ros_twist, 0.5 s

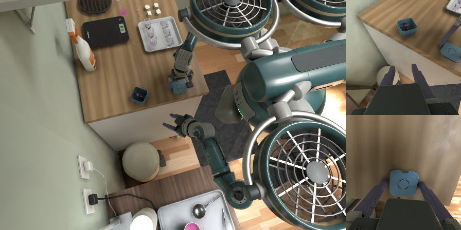R 251 -252 13, 0 0 -100, -100 0 0, 80. L 351 -79 63, 36 -56 -75, -79 -61 7, 40. Camera 463 205 954, -14 -32 -94, -96 28 5

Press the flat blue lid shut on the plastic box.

right_twist: {linear: {x: 0.000, y: 0.000, z: 0.000}, angular: {x: 0.00, y: 0.00, z: 0.00}}
right_gripper: {position: 0.056}
left_twist: {linear: {x: 0.000, y: 0.000, z: 0.000}, angular: {x: 0.00, y: 0.00, z: 0.00}}
left_gripper: {position: 0.040}
